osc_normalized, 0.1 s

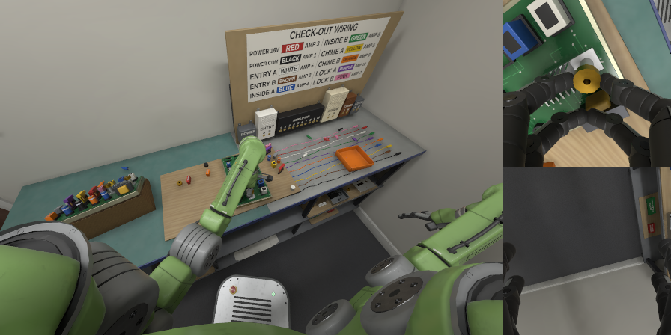R 319 -543 126, 0 0 -100, 98 20 0, 126, tips 18 -74 147, 18 74 147, -18 74 147, -18 -74 147. L 474 59 78, 1 9 -100, -99 16 0, 19, tips 19 17 147, 18 -18 147, -18 -6 142, -18 6 143. Base. Camera 108 6 706, 61 5 -79, 9 -100 0

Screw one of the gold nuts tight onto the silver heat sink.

[0.000, 0.000, 0.000, 0.000, 0.000, 0.000, -1.00, 0.000, 0.000, 0.000, 0.000, 0.000, 0.000, 0.000, 0.000, 0.000, 0.000, 0.000, 0.000, 0.021, -0.012, -0.001, -0.005, 0.001, -0.342, 0.93, 0.000, 0.000, 0.000, 0.000, 0.000, 0.000, 0.000, 0.000, 0.000, 0.000, 0.000, 0.000, 0.000, 0.000, 0.000]
